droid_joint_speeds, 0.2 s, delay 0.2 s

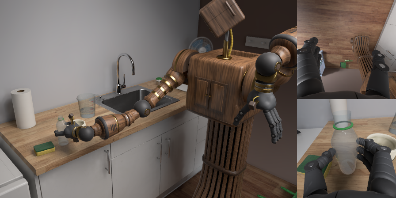R joints 51 8 37 110 80 0, 716 -551 999, 6 -96 -26, -100 -6 0, 52, tips 0 -37 145, 23 32 146, 0 33 147, -23 33 146. L joints -3 147 114 -36 67 -76, 436 371 1262, 0 0 -100, 0 -100 0, 126, tips 0 76 145, 23 -74 147, 0 -74 147, -23 -74 147. Torso joints 794. Camera 1290 688 1697, -66 -66 -37, -71 70 2

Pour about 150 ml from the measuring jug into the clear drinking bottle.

[-0.04, -0.01, 0.11, 0.01, 0.03, -0.07, 0.71, 0.000, 0.000, 0.000, 0.000, 0.000, 0.000, 0.000, 0.000, 0.000, 0.000, 0.000, 0.000, 0.01, -0.02, 0.01, -0.02, 0.01, 0.01, 0.00, 0.000, 0.000, 0.000, 0.000, 0.000, 0.000, 0.000, 0.000, 0.000, 0.000, 0.000, 0.000, 0.000]
